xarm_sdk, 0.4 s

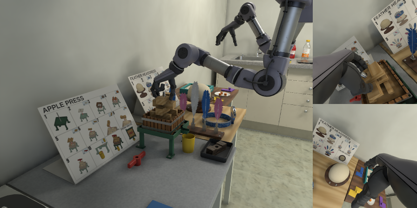R 458 -308 1209, 0 0 -100, 100 0 0, 96, tips 15 -12 123, 26 105 124, 5 106 125, -16 106 122, -40 102 103. L 470 322 1017, 0 -1 -100, -98 -22 0, 45, tips 14 -17 124, 23 -76 125, 5 -76 125, -12 -41 60, -27 -38 54. Base. Camera -114 1117 1314, 59 -74 -32, -79 -62 -1
right.set_servo_cartesian([458.5, -307.5, 1209.4, -180.0, 0.0, 90.0])
right.set_gripper_position(850)
right.move_thumb(15.0, -12.0, 123.1)
right.move_index(25.9, 105.4, 124.4)
right.move_middle(5.0, 106.3, 125.3)
right.move_ring(-16.1, 106.2, 121.7)
right.move_little(-39.7, 102.0, 103.2)
left.set_servo_cartesian([470.3, 321.8, 1017.2, 179.9, -0.3, -77.3])
left.set_gripper_position(396)
left.move_thumb(14.4, -16.5, 124.0)
left.move_index(23.1, -76.0, 125.5)
left.move_middle(5.0, -76.5, 125.2)
left.move_ring(-11.5, -41.1, 59.5)
left.move_little(-27.3, -38.2, 54.2)
base.move(0.0, 0.0, 0.0)

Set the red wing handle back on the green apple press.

right.set_servo_cartesian([458.5, -307.6, 1209.4, -180.0, 0.0, 90.0])
left.set_servo_cartesian([470.7, 324.2, 1038.8, 179.9, -0.3, -77.3])
left.set_gripper_position(382)
left.move_thumb(15.4, -16.9, 124.0)
left.move_index(23.2, -75.5, 125.5)
left.move_middle(5.0, -76.3, 125.2)
left.move_ring(-11.5, -40.0, 65.1)
left.move_little(-27.2, -37.8, 59.3)
base.move(0.1, -0.1, 0.0)
